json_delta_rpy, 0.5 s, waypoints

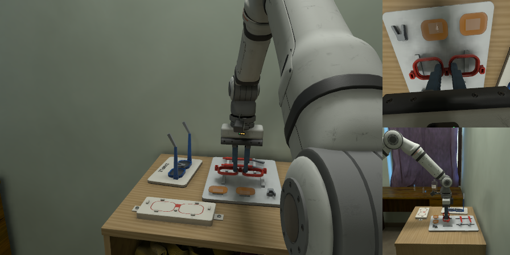R 568 -312 958, 0 0 -100, 66 75 0, 18. Base. Camera -61 241 1310, 82 -51 -27, -53 -85 0

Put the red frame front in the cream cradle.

{"arm": {"position": {"x": -22.6, "y": 174.8, "z": 10.5}, "rotation": {"roll": 0.6, "pitch": 0.9, "yaw": -1.3}, "grip": 0.11}}
